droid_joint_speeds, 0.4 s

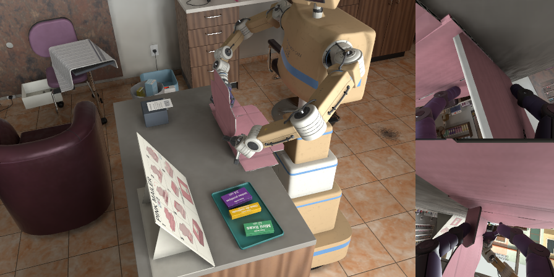R joints 38 56 -67 101 -27 17 -58, 372 -147 919, 22 87 -45, -97 16 -16, 38, tips 0 -28 146, 0 26 147. L joints 72 39 -107 80 -22 38 -67, 385 108 908, -11 -85 -52, 91 -30 29, 73, tips 0 46 145, 0 -44 146. Torso joints 566. Base. Camera 779 1359 1924, -17 -78 -61, -97 25 -5

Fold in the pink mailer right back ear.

[-0.26, -0.19, -0.01, 0.39, 0.31, -0.67, 0.05, 0.72, 0.000, 0.003, -0.002, 0.000, 0.000, 0.000, 0.00, -0.01, 0.00, -0.01, 0.00, 0.01, 0.00, 0.26, 0.000, 0.001, 0.003, 0.000, -0.005, -0.001, 0.000, 0.000, 0.000, 0.000]
